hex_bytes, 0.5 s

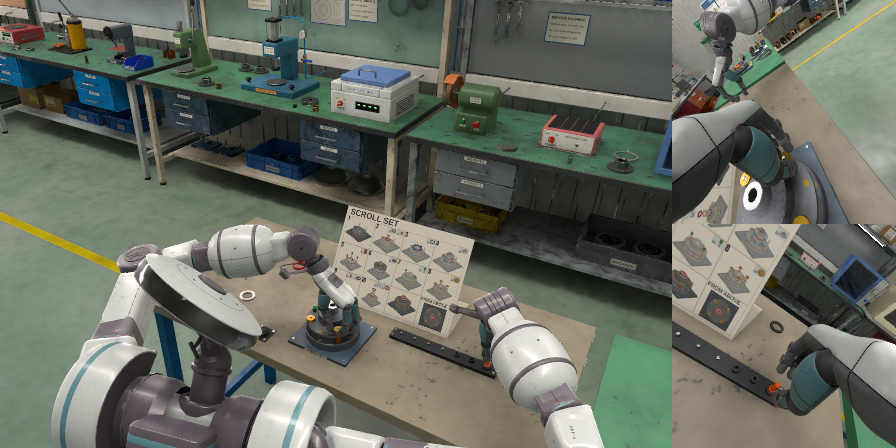R 405 1024 1121, 0 100 0, 51 0 86, 28, tips 21 34 153, 33 82 154, 9 82 154. L 3 1014 1202, 0 100 0, -87 0 48, 15, tips 28 -40 153, 35 -75 154, 8 -75 154. Base. Camera 1104, 0 50 87, 100 0 0

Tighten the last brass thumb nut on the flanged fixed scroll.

800800800800800800C388008008008008008008008008008088007FC8098111FEC307B386D7FA7F37AC8007FE7997F9800800800
